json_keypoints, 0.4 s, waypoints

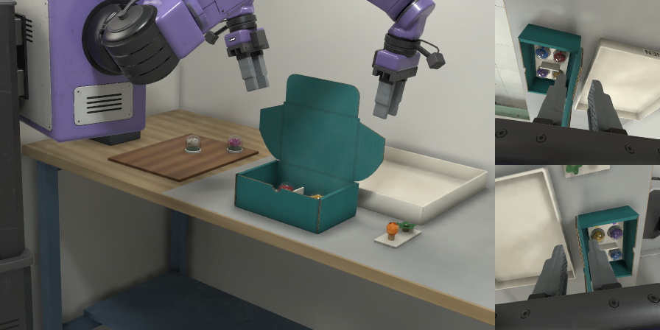R 631 -261 244, -3 14 -99, -97 -22 0, 30. L 552 56 241, 9 -36 -93, 97 25 -1, 30. Base. Camera -554 -1283 614, 60 74 -31, 78 -62 5
{"right": {"points": [634.6, -277.4, 362.7, 654.8, -255.5, 243.9, 606.4, -266.5, 244.0]}, "left": {"points": [542.2, 99.7, 352.8, 576.6, 62.7, 241.1, 528.3, 50.0, 241.6]}, "base": [0.0, 0.0, 0.000]}

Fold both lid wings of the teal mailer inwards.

{"right": {"points": [631.3, -268.7, 303.1, 651.5, -246.7, 184.3, 603.1, -257.7, 184.4]}, "left": {"points": [551.1, 82.2, 296.7, 585.0, 43.6, 185.4, 536.3, 32.6, 185.6]}}
